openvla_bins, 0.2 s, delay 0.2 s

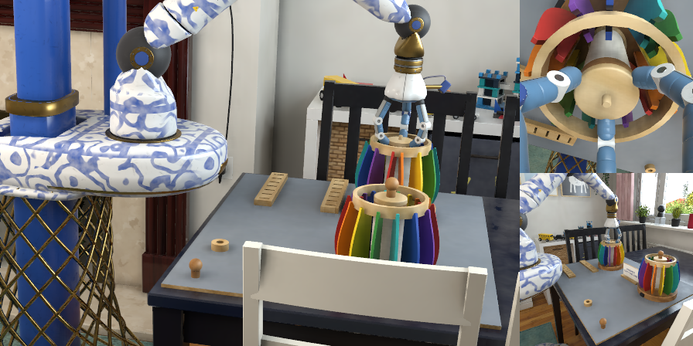R 306 -73 1843, -4 95 31, -27 28 -92, 50, tips 0 -32 145, 28 17 145, -30 17 145. Base. Camera 640, 4 -95 -29

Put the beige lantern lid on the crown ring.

128 132 129 128 128 128 64 128 128 128 128 128 128 128 128 128 128 128 128
